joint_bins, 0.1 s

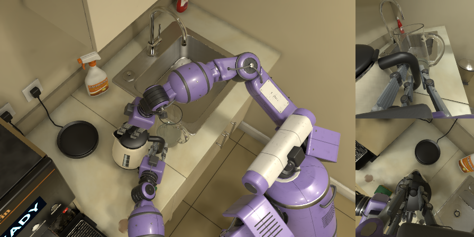R joints 150 37 -94 76 -71 69 -142, 661 167 1163, 33 23 -91, 53 -85 -2, 21. L joints 49 87 -24 121 134 -27 -56, 557 98 1029, 35 -88 -33, -93 -36 -1, 24. Torso joints 388. Camera 210 599 2339, 25 -43 -87, -81 -59 7

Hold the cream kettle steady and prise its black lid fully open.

128 129 128 130 128 128 128 0 129 128 127 129 127 129 129 0 128
